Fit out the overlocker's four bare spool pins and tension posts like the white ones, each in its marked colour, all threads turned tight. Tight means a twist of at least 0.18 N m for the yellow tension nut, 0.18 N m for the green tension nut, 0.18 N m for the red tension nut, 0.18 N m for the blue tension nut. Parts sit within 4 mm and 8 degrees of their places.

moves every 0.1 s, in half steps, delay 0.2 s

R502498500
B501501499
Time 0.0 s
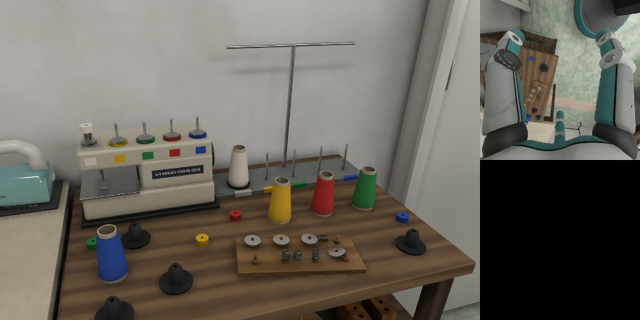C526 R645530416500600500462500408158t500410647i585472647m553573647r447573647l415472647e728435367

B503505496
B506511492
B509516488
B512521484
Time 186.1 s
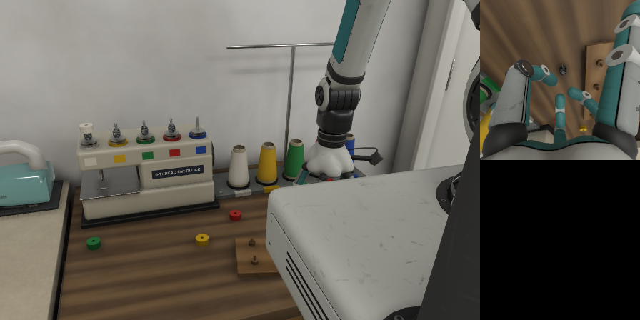C526 R551616436500600500414500449026t500479632i611464631m513517632r488517632l387464629e558462392

Rt500503499i499500500m498498499r502498499l504501503
R504502498t500499500i502500498m500501500r500500501l500500499
R510520499500498500500t500501500i501500499m499499500r501499500l500500499
R516540498500496500500t500499502i504499496m500500501r500500501l497499497
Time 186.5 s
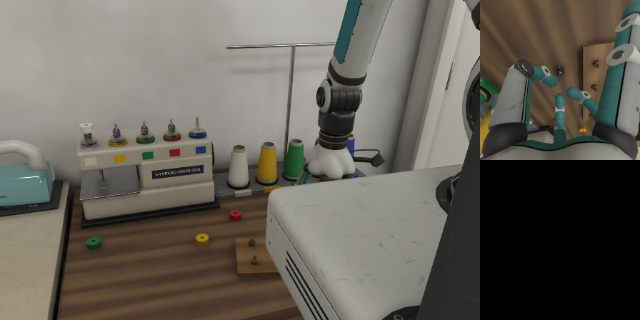C526 R551616436500600500414500449022t500481631i610464631m511516632r489515632l389464631e558462391

R514548497500494502500t500501500m500499500r500499499l499500499
R510544497t500500501i503499498m500500501r500500501l498500499
R506530497l499500500
R502514498i504499496
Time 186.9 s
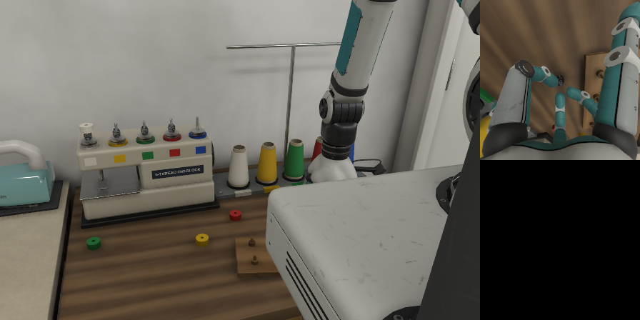C526 R554623436500600500415500447021t500481632i609465633m511515632r489515632l388463629e559467396

R498502500i503499497r499501500
R494502497
R490502497r498502502
R490502499
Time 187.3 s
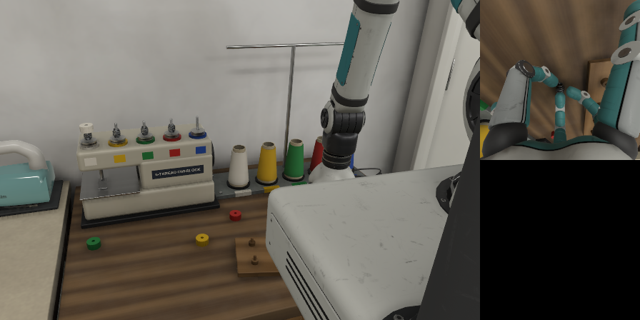C526 R554627436499600500416499446020t500481633i612464630m511515633r490514631l387463629e559470398

R492502499r498503503
R492502497r497503504
R492504497r497504504
R490504497r497504505
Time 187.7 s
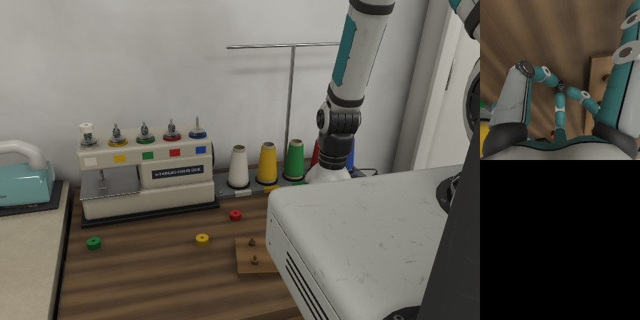C526 R552628436499600500416500446020t500481633i613464629m511515633r490513630l387463629e557470398

R492504497r497504505
R492504499r499502502
R492500499r501499499
R494498497r502498498
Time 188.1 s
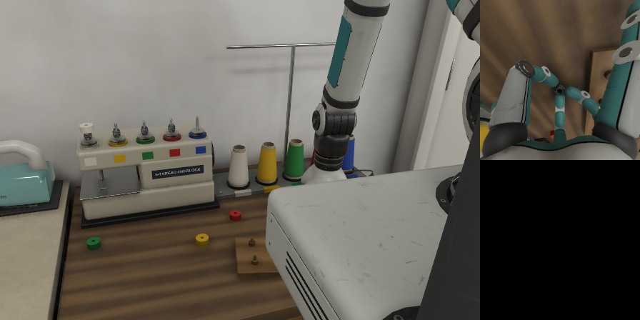C526 R550629436499600500416500446023t500481633i613464629m511515633r487517634l387463629e556471399

R496498498
hold
hold
hold
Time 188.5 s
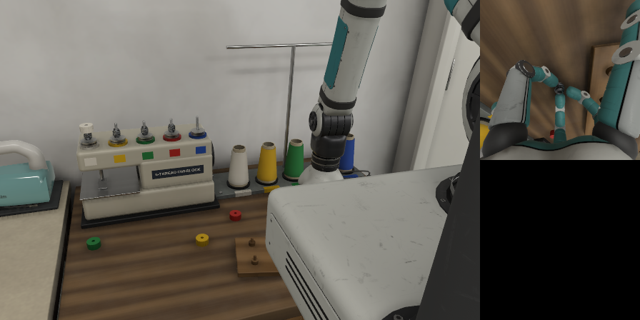C526 R548629436500600500416500446022t500481633i613464629m511515633r489516633l387463629e555471399

R500502500
R498506502t500502500m499498500r501498500
R498508500t500505500m497496500r503495500
R500504500t500505500m497496500
Rt500505500m497496500r503495500
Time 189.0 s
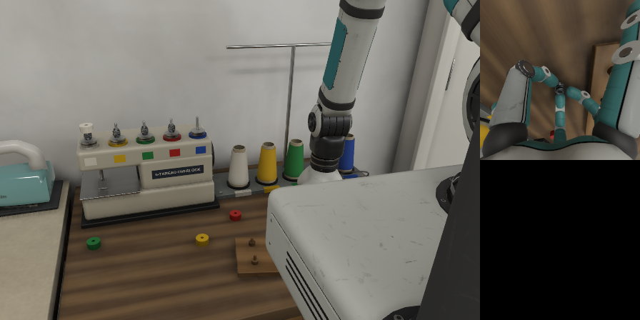C526 R548630436500600500416500446021t500482633i613464629m511515633r489515633l387463629e555472399

Rt500500499m500499499r502497499
Rt500502498i499500501m499498498r502498498
R502500498t500504496i495501504m498497496r503497496l503501502
Rt500506495i494502505m496496496r503496495l507502506
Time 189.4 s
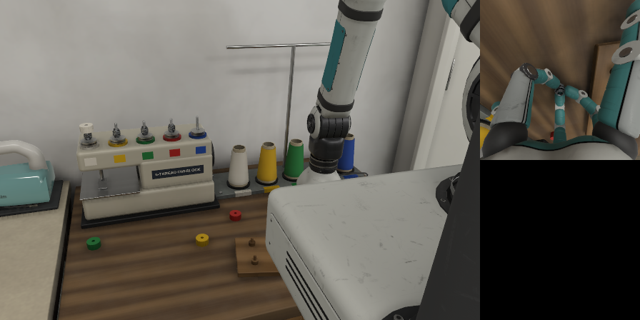C526 R548630436500600500416500446013t500486633i613464629m509512634r491511634l387463629e555473399

R502494498t500506496i494502505r503496496
R500488498t500505497i494502505l506502505
R494472499i494502505l506502505
R484456502i494502504l506502505
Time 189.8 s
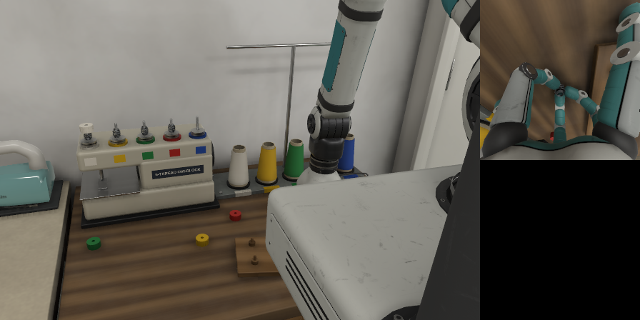C526 R548630436500600500416500446012t500486632i607465633m508512632r492511632l392465634e555472399

R461438506i494502504m498496498l506502504
R439428508i494502504r503497497
R425424509i493502504
R421426511i493502504m497496497l504501502
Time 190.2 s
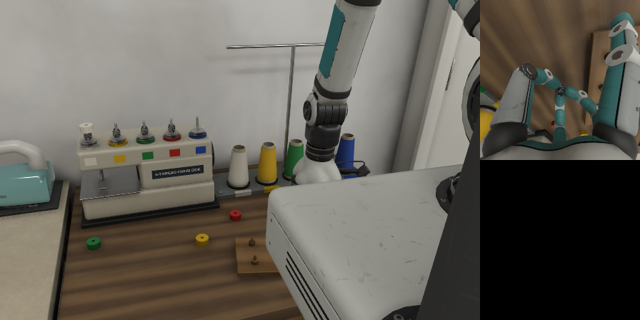C526 R544622437499600500416500446012t500486632i600467639m508512632r492511632l399467639e553466395

R420428513500502500500i494502503l505502503
R420430513i495502503l506502503
R421430511
R420430513l504501502
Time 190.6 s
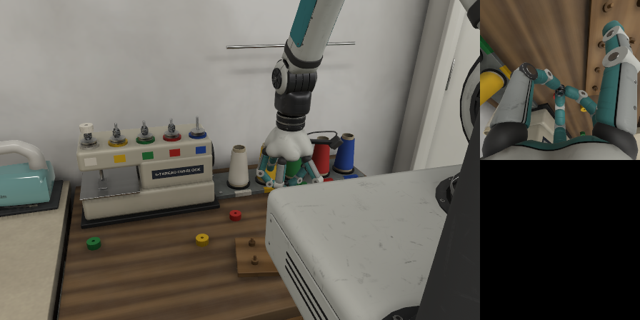C526 R527606439500600500415500447012t500486632i593470643m509511632r492511632l404469642e546459385

R420430513
R420430515
R420430515
R420432519
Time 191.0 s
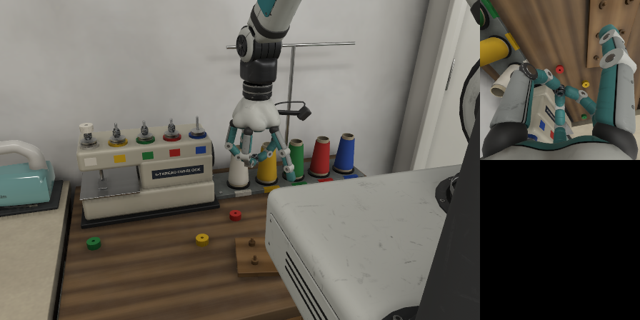C526 R509591442500600500415500447012t500486632i590471645m509511632r492511632l409470644e541455379

R421434525500502500500
R424438535
R435452554
R447472569500500502500
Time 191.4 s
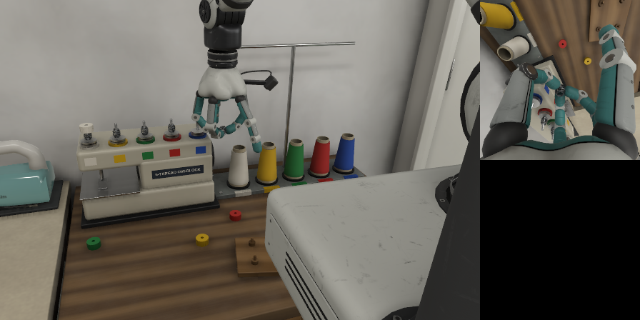C526 R492577446500600500415501448012t500486632i590471645m509511632r492511632l410471645e536455376

R466494567
R481508550
R494508526
hold
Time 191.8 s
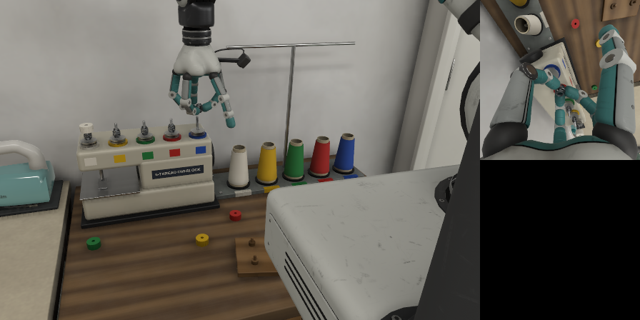C526 R480571459500600500415500448012t500486632i590471645m509511632r492511632l410471645e531464383

hold
hold
hold
hold
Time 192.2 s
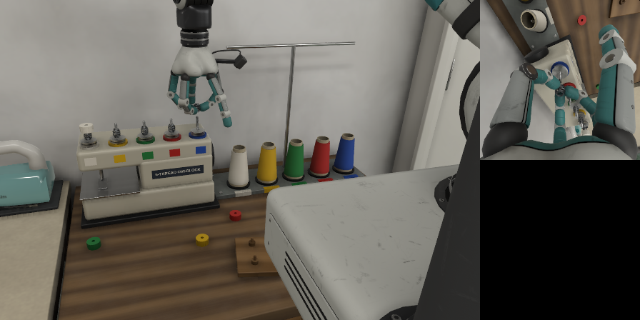C526 R478572463500600500415500448012t500486632i590471645m509511632r492511632l410471645e530467385

R504504500
R504512500
R502512498
R502508498
R502506498
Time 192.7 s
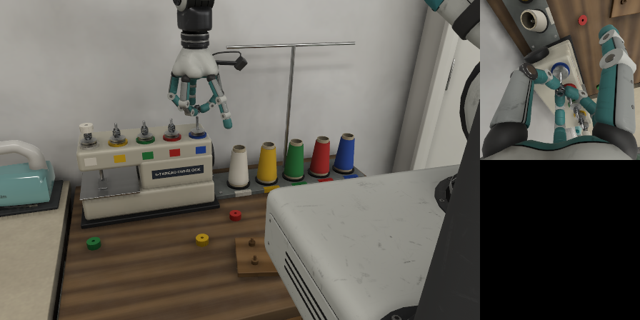C526 R479574463500600500415500448012t500486632i590471645m509511632r492511632l410471645e530467385

R504506498
R502504498
hold
hold
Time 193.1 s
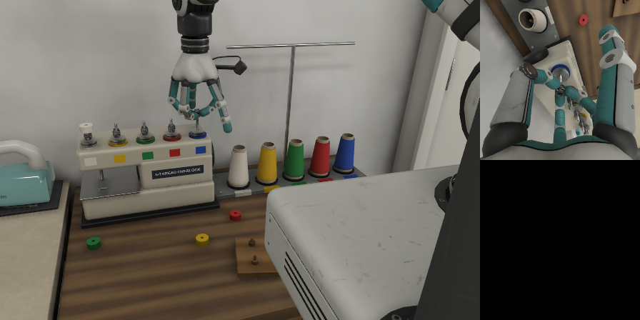C526 R479576463500600500415500448012t500486632i590471645m509511632r492511632l410471645e529468386

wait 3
R504496498
hold
R504496498
hold
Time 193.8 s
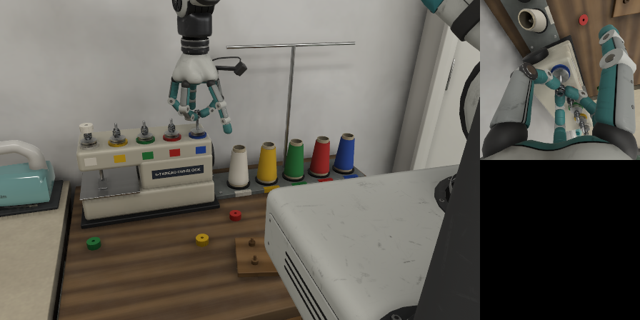C526 R479576463500600500415500448012t500486632i590471645m509511632r492511632l410471645e529468386

hold
R502514498
R502530498m496496496r503497498l501501500
R502534498
R502526498t500503498m497497498r502498499l501500500
Rt500501499m499499499r501499499l499499500
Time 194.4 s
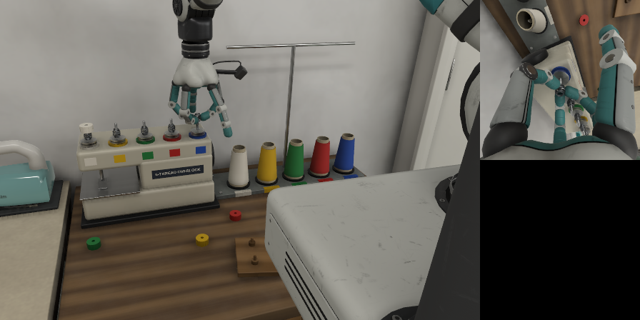C526 R479579463500600500415500448012t500486632i590471645m509511632r492511632l410471645e529469387

Rt500499500m501500500r500500499
Rm501500500
Rt500499500m501501500r500501500
Rr499501500
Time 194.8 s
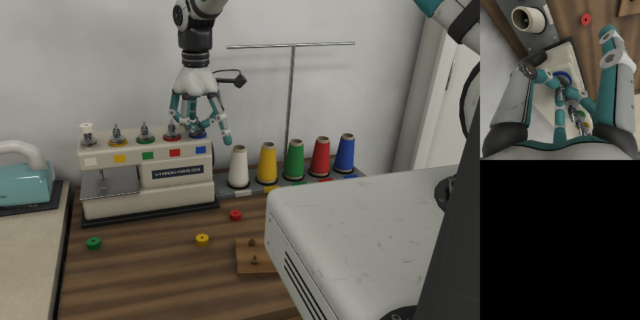C526 R479583463500600500415500448013t500486632i590471645m509512633r491511633l410470645e528471388

Rt500497500m502503500r498503500
Rt500496499r497503499
R502490498t500497500i504499498r498503500l496499498
R502472498t500498500i513496492m501502500l488496493
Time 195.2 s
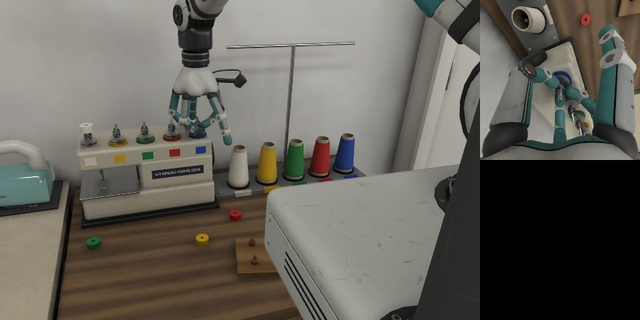C526 R479583463500600500415500448016t500484632i590471645m510513633r490513633l410470645e528471388

R502454498i516495489l487496492
R502438498i516495489l488496492
R504436498i511496492l490497492
R502446498i507498494l491497492
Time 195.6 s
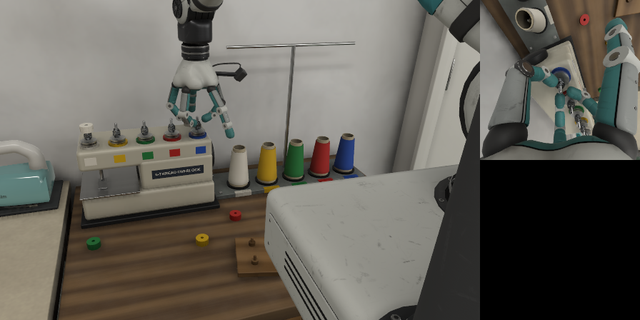C526 R479576463500600500415500448023t500481632i602467638m512516633r489515632l399467639e529467385

R502464500i504499496l493498494
Ri503499497
hold
R504498498l499500499
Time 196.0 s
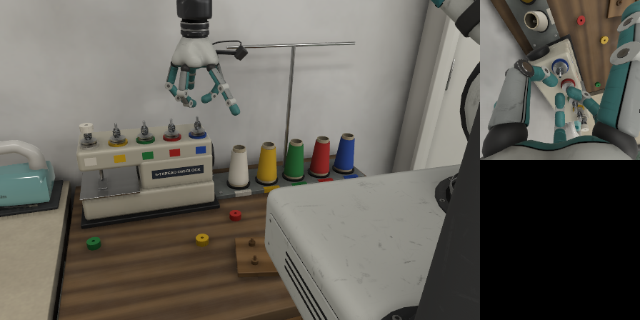C526 R479567463500600500415500448023t500481632i610464631m512516633r489515632l390464631e531465384

hold
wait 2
R502498498t500494505i497501503m503505505r496505505l502501502
Rt500476515i490503509m514520515r485521515l510503509
Rt500454517i480506514m527537517r473538517l520506514
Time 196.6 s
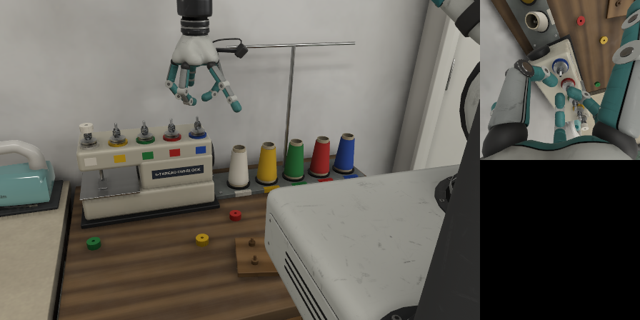C526 R479566463500600500415500448023t500481632i613463629m512516633r489515632l387463629e531465384

Rt500444510i476508515m535548509r465548509l524508515
Rt500455501i481506510m526536501r474536501l519506510
Rt500472496m517523496r483523496
Rt500488497
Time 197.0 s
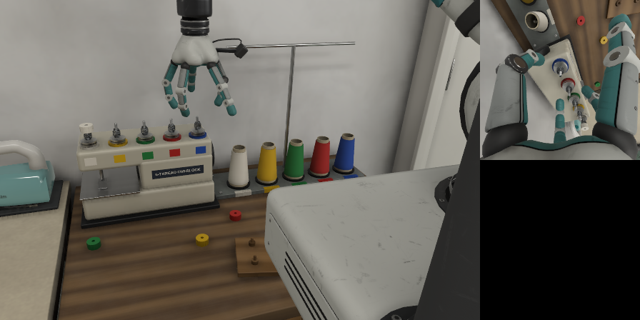C526 R479566463500600500415500448107t500438650i596469642m536549651r464549651l404469642e531465384

hold
Rt500502499i498501500m501501499r500501499l502501500
R505488490t500509500i495502501m498497500r502497500l505502501
R508478481t500512500i492503500m496494500r505494500l508503500
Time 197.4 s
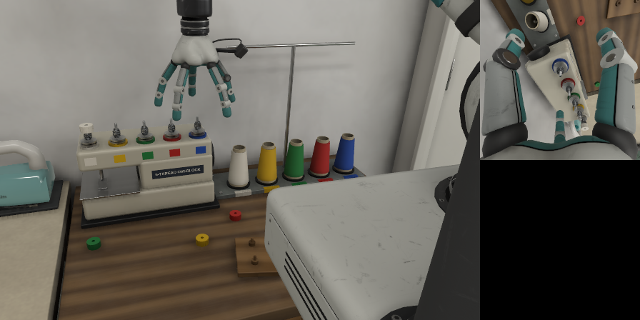C526 R479566463500600500415500448158t500410647i586472646m552572647r448572647l414472646e531465384

R511476473500496500500t500511500i491503500m494492500r506492500l510503500
R513486465500490500500t500508500i490503500m494492500r506491500l510503500
R514492463500488500500t500505500i490503500m494492500r506492500l510503500
R512496461500488500500t500504500i489503500m494492500r506492500l510503500
